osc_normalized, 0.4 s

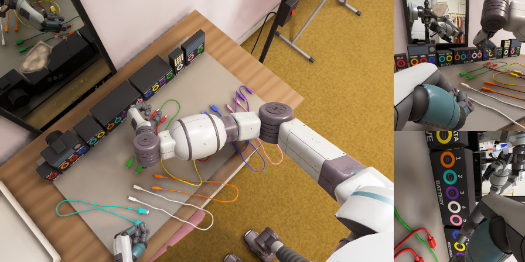R 787 -87 86, 18 -74 -65, 98 21 3, 13, tips 21 35 153, 23 81 155, 9 54 93. L 492 235 36, 12 -60 -79, -95 16 -27, 0, tips 48 -78 126, 30 -53 80, 7 -50 80. Base. Camera 374 84 1095, 22 -22 -95, -70 -71 0

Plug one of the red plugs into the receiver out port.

[0.061, 0.008, -0.074, 0.003, 0.004, -0.078, 0.79, 0.000, 0.000, 0.000, 0.000, 0.000, 0.000, 0.000, 0.000, 0.000, -0.037, 0.005, -0.234, 0.000, 0.000, 0.000, 1.00, 0.000, 0.000, 0.000, 0.000, 0.000, 0.000, 0.000, 0.000, 0.000, 0.000, 0.000, 0.000]
